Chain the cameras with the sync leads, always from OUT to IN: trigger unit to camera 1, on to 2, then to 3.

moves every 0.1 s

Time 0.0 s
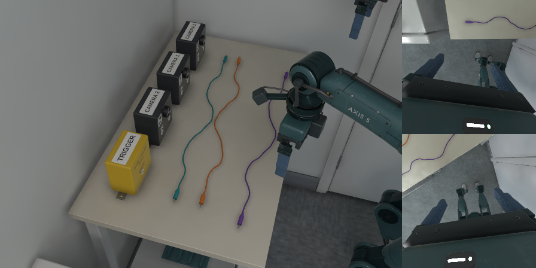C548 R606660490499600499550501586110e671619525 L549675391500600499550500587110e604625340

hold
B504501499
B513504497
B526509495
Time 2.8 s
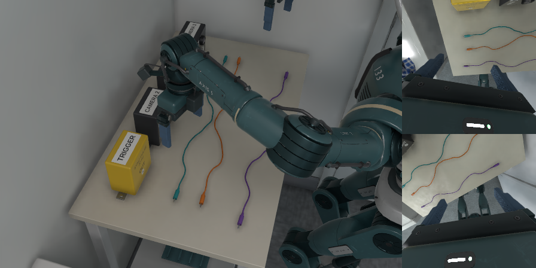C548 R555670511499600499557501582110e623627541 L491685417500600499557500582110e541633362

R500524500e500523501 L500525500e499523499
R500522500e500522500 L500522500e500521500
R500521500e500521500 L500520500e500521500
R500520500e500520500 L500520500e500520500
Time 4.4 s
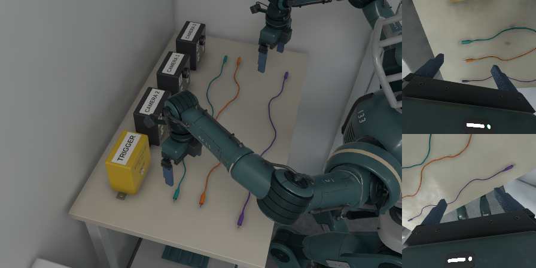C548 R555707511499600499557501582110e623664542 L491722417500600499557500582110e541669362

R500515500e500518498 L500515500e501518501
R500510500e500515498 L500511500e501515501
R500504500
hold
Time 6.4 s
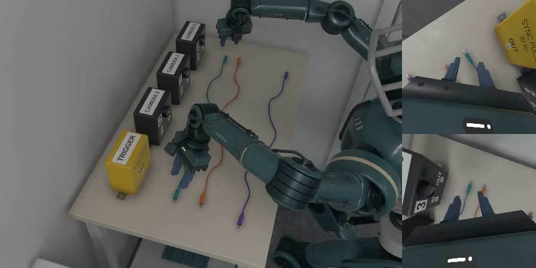C548 R525729566490591541597500524040e606684536 L487735417469593479445501583040e545667367

R493528511507510502500 L497507500496474507500e484507517
R496519503505507501500 L498507499496478505500e484510514
R499510500 L498505500496483504500e487509512
R500503500 L499503500498490503500e491507507
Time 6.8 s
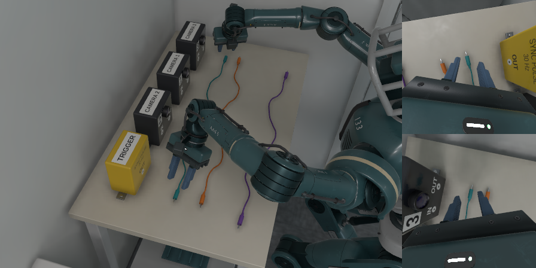C548 R524736568493588546599500516040e603688535 L486738418471589464423500563040e539670374

L500501500499495501500
R500500500 Le498503500
hold
hold
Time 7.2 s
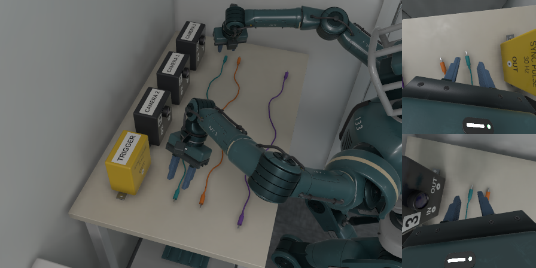C548 R524736568493588546599500516040e603688535 L486738417471588463421500561040e538671374

hold
R500505502 L499506499
R500512505 L497512498
R499519505 L497518498500501500500
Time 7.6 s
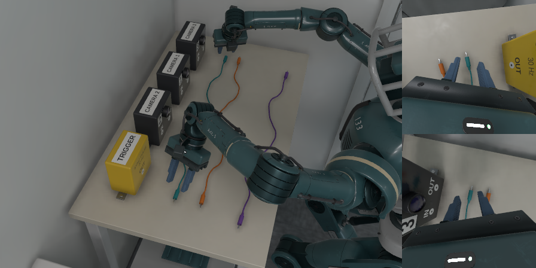C548 R524739569493588546599500516040e603689535 L485741417471588463421500562040e537672374

R499523504 L498521498
R500522503 L499521499
R500518502 L500518500
R500512500 L500511500
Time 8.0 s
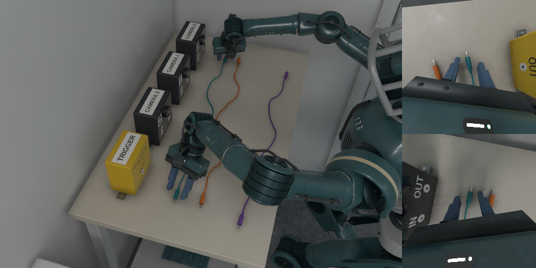C548 R524748570493588546599500516040e602693537 L485749417471588463422500562040e535675375

R500506499 L500505499
L500502500
hold
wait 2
R500500500500500500460 L500500500500500500460
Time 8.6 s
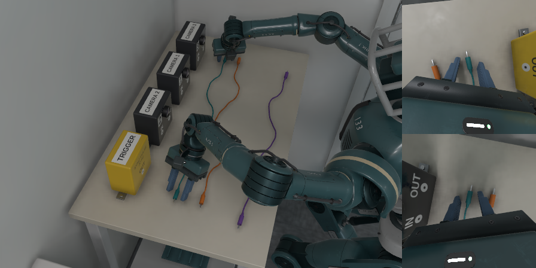C548 R524749570493588546599500516040e602694537 L485750416471588463422500562040e535675375

hold
hold
hold
hold
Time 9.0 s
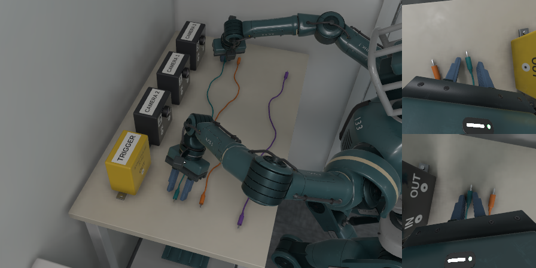C548 R524749570493588546599500516013e602694537 L485750416471588463422500562032e535675375

hold
hold
hold
hold
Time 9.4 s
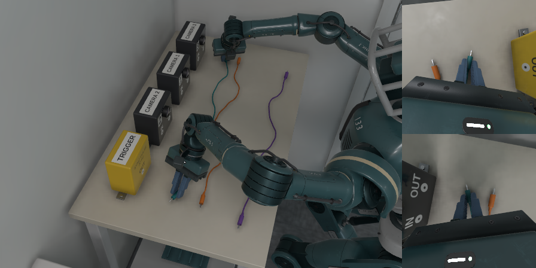C548 R524749570493588546599500516011e602694537 L485750416471588463422500562010e535675375

hold
R500496500 L500498500
R500488499 L500495500
R498476494500496501500 L500489500500504500500
R495465484500490502500 L500482500500511500500
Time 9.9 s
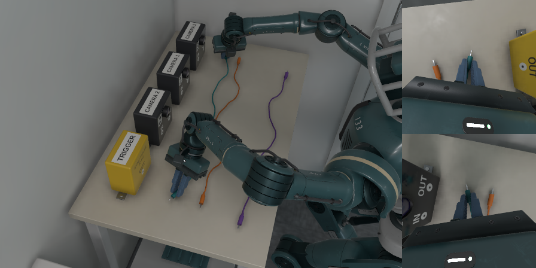C548 R523744569491588546598500518011e603691537 L485748417470588464423500564010e536675374

R491466471499484503500 L500477500500518500500
R486480457498478503500 L500476501500523500500
R484494449498474503500e509486500 L498478505500526501500
R483499444498473504500e506489500 L496480511500528501500
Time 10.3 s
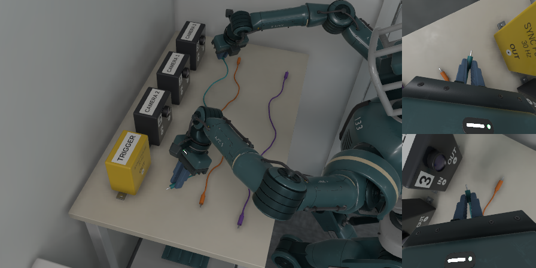C548 R518734552474588539588505547011e607683537 L485738418460588476448500585010e540674365

R483500444497473504500e502495500 L495487516500528500500
R482502445496473504500 L493496521500528500500
R482502444495473503500 L491506521500529500500
R482502444495473503500 L489512518500529500500
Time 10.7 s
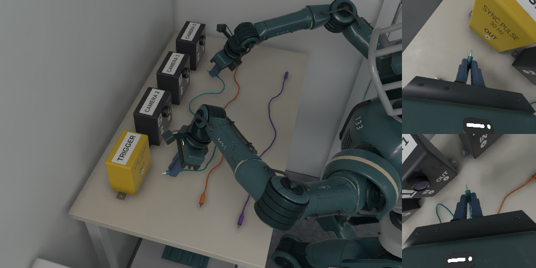C548 R511734527456588521562512578011e607683536 L482736426454588494488500599010e540677362

R481505448496474502500 L488515512500528501500
R478511456496475502500 L487516507500526501500
R476515471497481502500 L487514505500520500500
R476516491498490501500 L488509504500510500500
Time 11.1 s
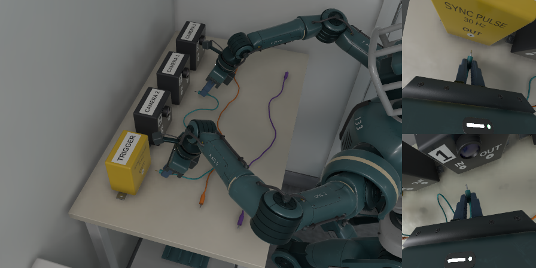C548 R502738509450587499531518593011e600690533 L476742429455588512525500597010e538683359

R481513502 L491505503500503500500
R489507504 L495501502
R495501502 L498500501
hold
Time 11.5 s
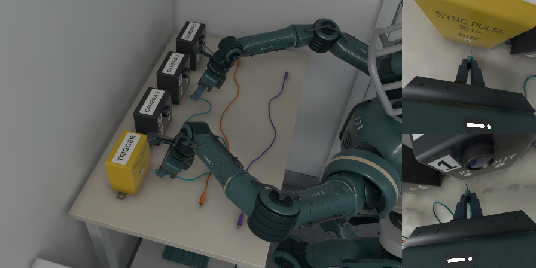C548 R496742509450587497528519594011e596695529 L473743430455588513528500596010e537684360

hold
hold
R497499504 L496499497
R495498507 L491499495
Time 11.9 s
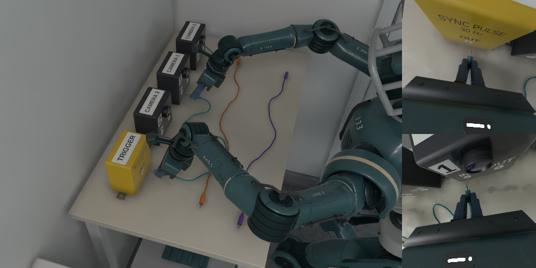C548 R495742510450587497528519594011e596696529 L472743430455588513528500596010e537684360

R494498507 L490499495
R495499505 L492499497
R495499504 L493499499
R494500503 L493499501
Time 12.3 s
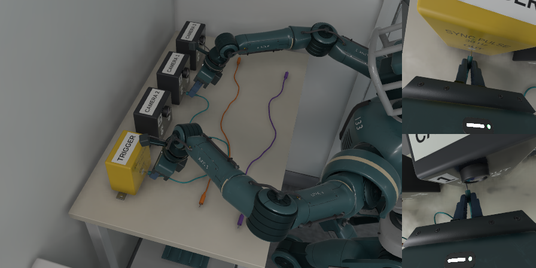C548 R493741513450587497528519594011e594697527 L468743429455588513528500596010e537684361

R493500502500501500500 L493500502
R494500502 L494500502
hold
hold
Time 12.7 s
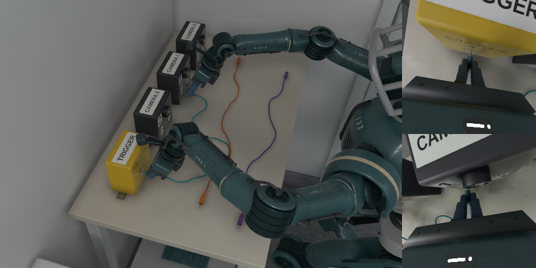C548 R492741513451587497529519594011e593698524 L467743429455589513528500596010e536684362

hold
R497500501 L492500502
R496499502 L487500504
R492499503 L485499505
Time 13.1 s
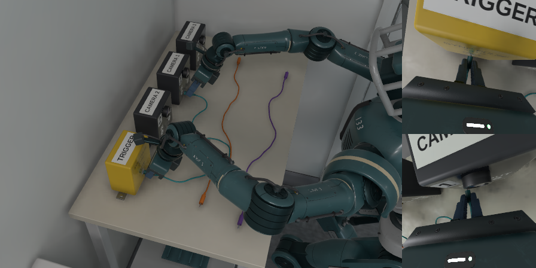C548 R491741513451587497529519594011e592699523 L465743429456589512528500596010e535683364

R488499504 L484498505
R486498505501500502500 L488498504501500502500
R484498505
R486499505 L494499502
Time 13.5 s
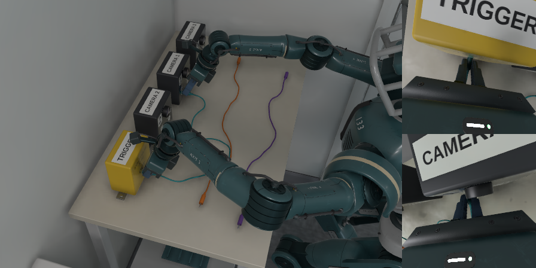C548 R488741514452588497529519594011e589701515 L464743430458590512528500596010e534683366

L498499501
R496500502 L499499501
R501500500 L500499500
R504501500 L501499500
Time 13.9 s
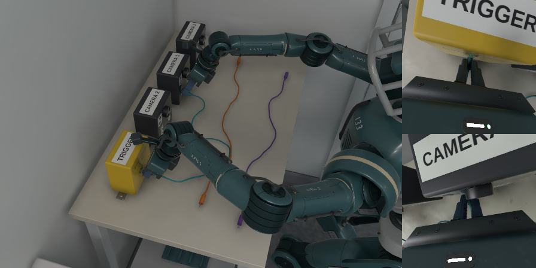C548 R488741514450586498528519594011e590700518 L464743430456589513528500596010e535683365

R505501499 L502499500
R506501499
hold
hold
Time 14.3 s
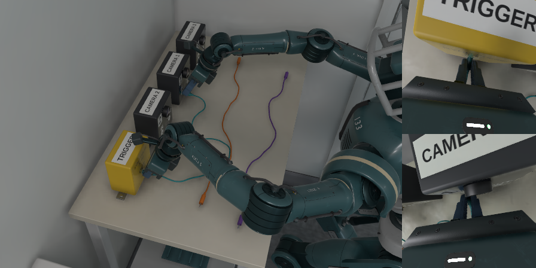C548 R488741514448586498528519594011e592699522 L464743430455588513528500596010e535683364

hold
R501499500500500500500 L501499500
L501499500500500500500
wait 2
R500500500 L500499500
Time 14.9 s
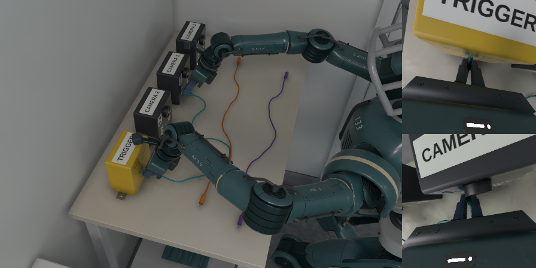C548 R488741514448586498528519594011e592699522 L464743430455588513528500596010e535683364

hold
hold
hold
L500500500
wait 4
R500500500500500500517 L500500500500500500518
hold
hold
hold
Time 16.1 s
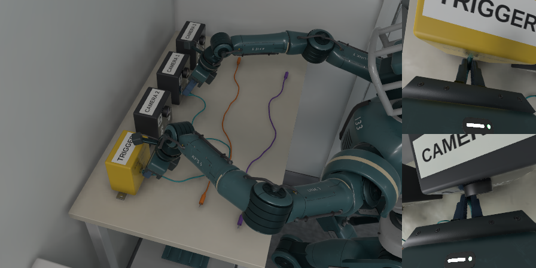C548 R488741514449586498528519594011e591700521 L464743430455588513528500596013e535683364

hold
hold
hold
hold
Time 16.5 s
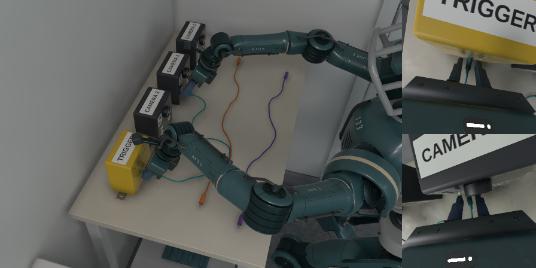C548 R488741514449586498528519594028e591700521 L464743430455588513528500596028e535683364

R503498500500500499500 L502498499
R508493499499500498500 L505495498
R515485500500502499500 L509490497500498500500
R523477503501505499500 L512484496500494500500
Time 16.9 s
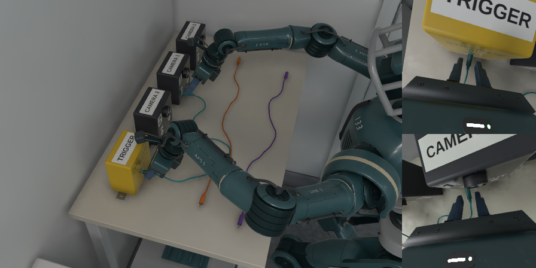C548 R493737514450587499531519593028e594696525 L467740429455588512526500597028e536683363

R530476508501512499500 L515481495500486500500
R534483516502521499500 L518481494500477500500
R535493525503527498500 L521485493500471499500
R533498531503529497500 L524490491500468499500
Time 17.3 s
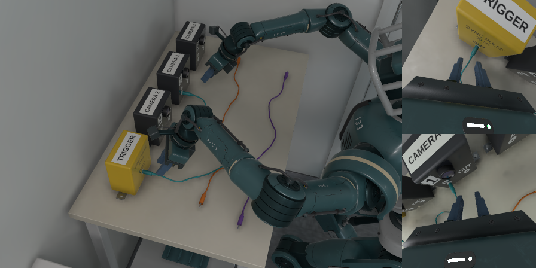C548 R508730522454587518559515579028e604684533 L475733426454589496490500600028e539676364

R530500535503529497500 L525496490499467500500
R527502537503529497500 L525500489500468500500
R526502539502530497500 L526502489500468499500
R525502539502530497500e503494499 L526503488500467499500
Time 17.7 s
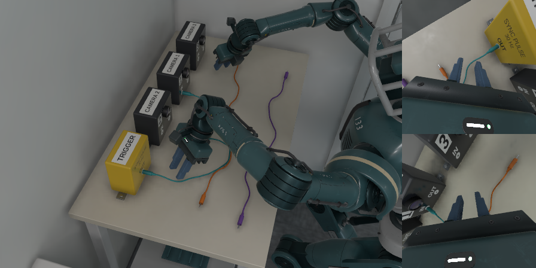C548 R519731538470588538588510547028e608680536 L486732421461588474445500583028e542669369

R525502539502529496500 L526503489500467500500e499496509
R525502538501528496500 L526503489500468500500e496503504
R524502537501528496500 L525504489500469499500e497502504
R523503537501527496500 L524505489500470499500e499498505
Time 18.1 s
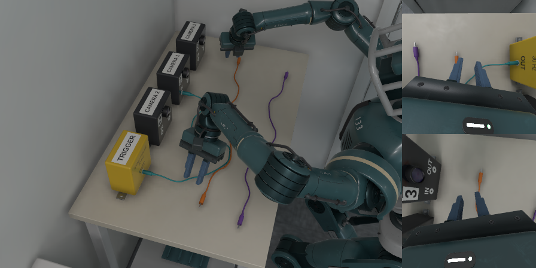C548 R530732555494588547600504506028e608680536 L498734417477588459412500548028e541669372

R520505532500524497500 L521506491500473500500e500497504
R516507524500519498500 L516507493500479500500
R510508515500513498500 L510507496500485499500
R504506507500507498500 L504505498500491499500
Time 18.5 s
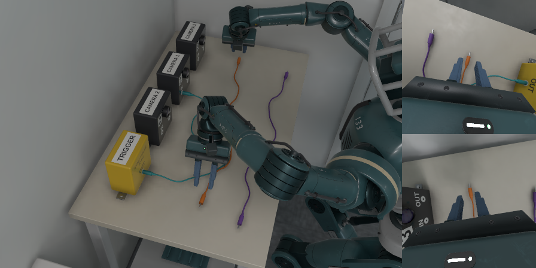C548 R536735564509589546598500480028e606684536 L504737414490588454402500522028e541668374

R501504502501503499500 L501503500500496500500
R501502500501501500500 L500501500
R500500500
hold
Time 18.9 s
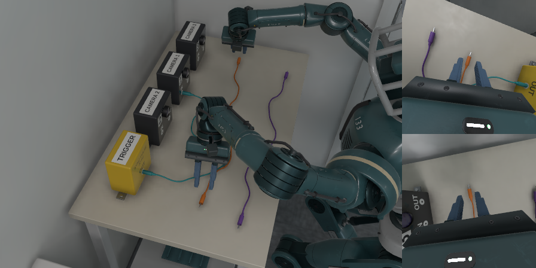C548 R536736565510588546598500479028e605685536 L504737414491588454402500520028e540668374

hold
R501506502 L499506498500502500500
R502512504 L499512497500504500500
R502520505 L499519497500507500500
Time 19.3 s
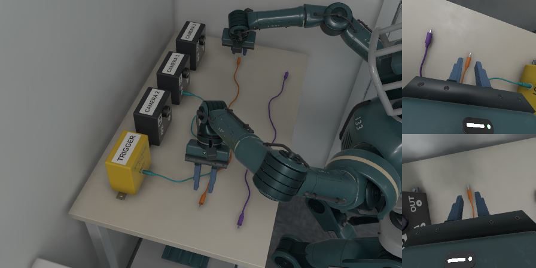C548 R536739566510588546598500479028e605685537 L503741413489588455403500524028e540669373

R501524505 L499523497500508500500
R501523503 L499522498500506500500
R500519501 L500518499
R500512500 L500512500
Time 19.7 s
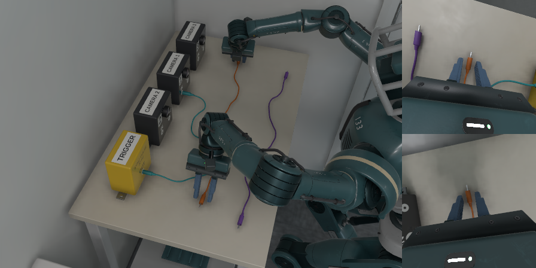C548 R536748567510588546598500479028e605689539 L503749412486588455405500531028e538672373

R500505500 L500506500
R500502500
hold
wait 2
R500500500500500500472 L500501500500500500472
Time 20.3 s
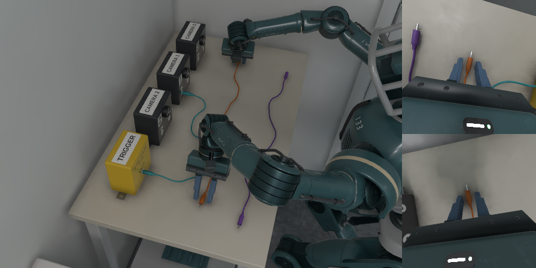C548 R536749567510588546598500479028e605690539 L503750412486588455405500531028e538672373

hold
hold
hold
hold
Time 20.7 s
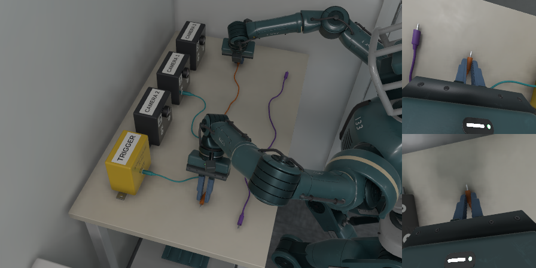C548 R537749567510588546598500479011e605690539 L503750412486588455405500531011e538672373

hold
R500497500 L500498500
R500491500 L500492500
R499481498500497500500 L500482502500503500500
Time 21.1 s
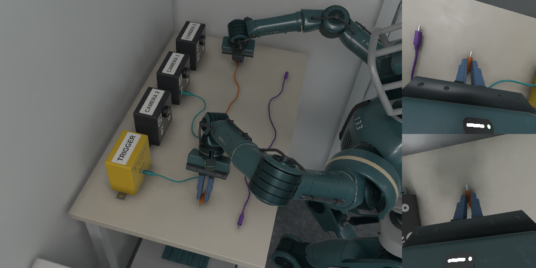C548 R536747567510588546598500479011e605689539 L503748412485588456405500531010e538672373

R497470495500491500500 L499472505500507501500
R492468487499483500500 L498469511500513502500
R485476477499475500500 L496473521501521503500
R480486469500471500500 L494481530502527503500e502496503
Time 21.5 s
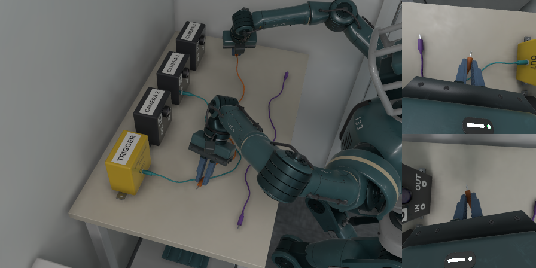C548 R532735559496588547600500509011e609683538 L502736419472588462416497554010e542667372

R478494464500469500500 L493490536502529503500e497501505
R477499464500469500500 L492497537502528502500e491509505
R477501464500469500500 L492500539503528502500e490510505
R477501463499469500500 L492501539504528502500e492507505
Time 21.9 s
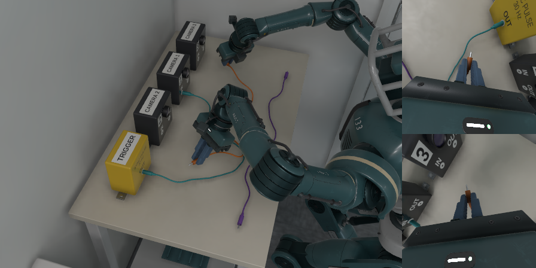C548 R522734543475588540585500553011e609680537 L498734436457588481446492584010e539670375

R478502463499469500500 L493501539504528502500
R477503464499469500500 L493501539504529502500
R476503464500469500500 L492501539504529501500
R475507469500470500500e490511495 L492502539504529501500
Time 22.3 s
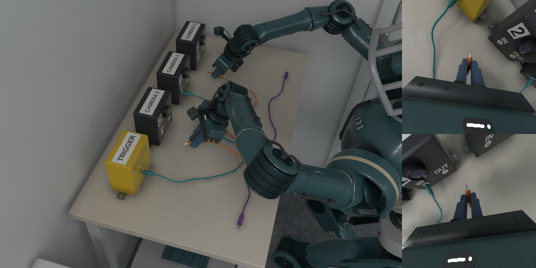C548 R512735527460588524551500586011e606683536 L495735453452588505486487598010e536672377

R474514479500471500500e488517497 L491504539504528501500
R476517490499478500500e487520497 L488509533504527500500
R479515499 L485516525504525499500
R485509503 L483518515503517499500
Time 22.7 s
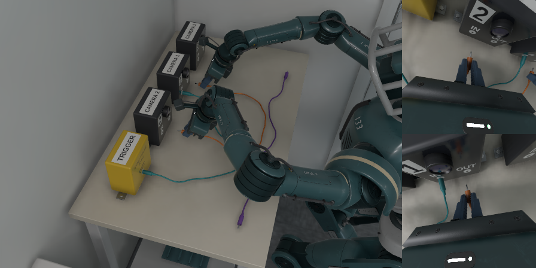C548 R502742524455588513529500596011e601691534 L489740466459587527524482595010e532678379

R491504502 L483515509502508500500
R496500502 L487509505
L492504502
L496501501
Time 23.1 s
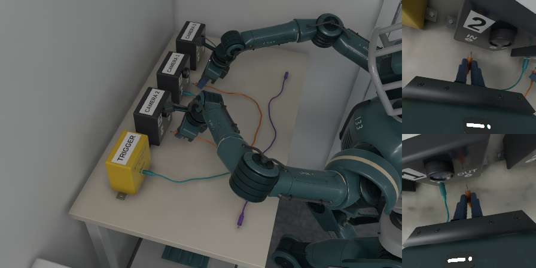C548 R501742525455588513529500596011e599692532 L484743468460587530528481594010e529681381

hold
hold
hold
R498499503 L495499498
R496499506 L490499496
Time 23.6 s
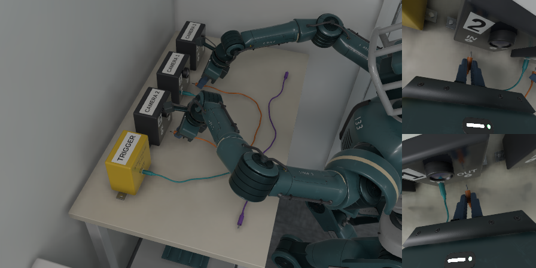C548 R500742525455588513529500596011e599693532 L484743468460586530528481594010e529681381

R495499507 L490500496
R495499506 L492500497
R495499504 L492500499499501500500
R494500502 L493500501
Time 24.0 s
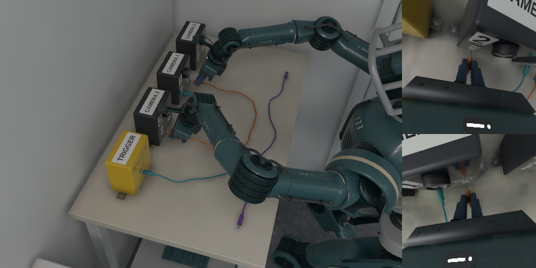C548 R498741528455588513529500596011e597694530 L480743466460587529528481594010e529682381

R494500502 L494500502500500500500
R494500501 L494499502
hold
R498501501
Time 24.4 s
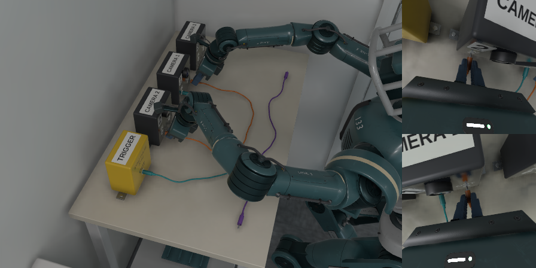C548 R496741528455588513529500596011e595696528 L478743467460587529528481594010e528682383

hold
hold
R493500502 L498500501
R488500504501500501500 L496500501
R486499504501500501500 L493500502
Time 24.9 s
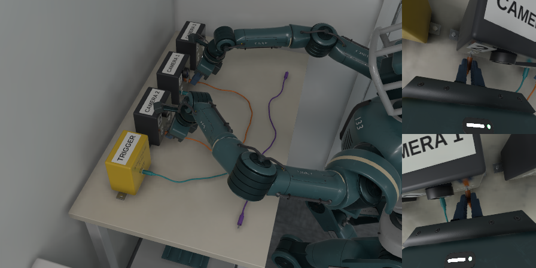C548 R495741528456589513529500596011e593697525 L478743467460587529528481594010e528682383

R486499504 L489500504
R488499504 L486499505
R491499503 L486499505
R495499502 L487499504
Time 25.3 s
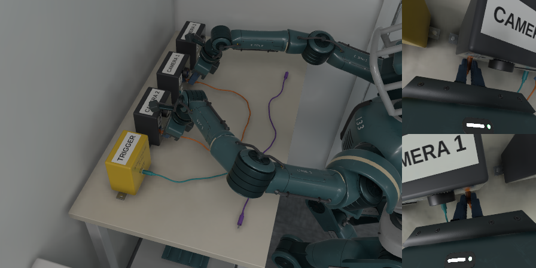C548 R493741529457589513529500596011e591700520 L475743468462588528528482594010e527683385

R499500500 L490499503
R501500500 L493500502
R502500499 L497500501
R503500499 L499500500
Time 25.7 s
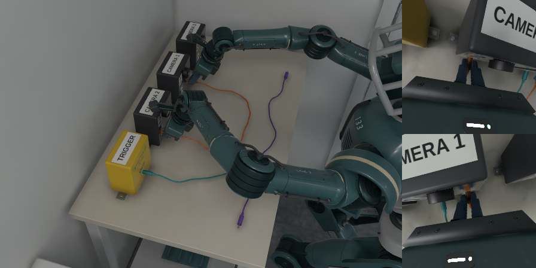C548 R493741529454588514529500596011e593698524 L475743468461588529528481594010e528683385

L501500500
R503500499 L501500500
hold
hold
hold
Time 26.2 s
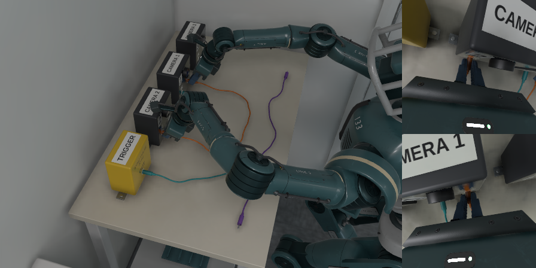C548 R493741529454588514529500596011e594697525 L475743468460587529528481594010e528682384

R501499500500500500500
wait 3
R500499500
hold
hold
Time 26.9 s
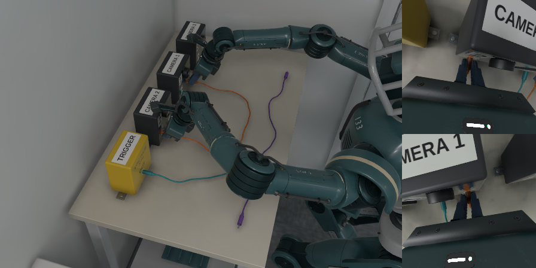C548 R493741529454588514529500596011e593697525 L475743468460587529528481594010e528683384

hold
R500500500500500501517 L502500500500500499518
hold
R501500500
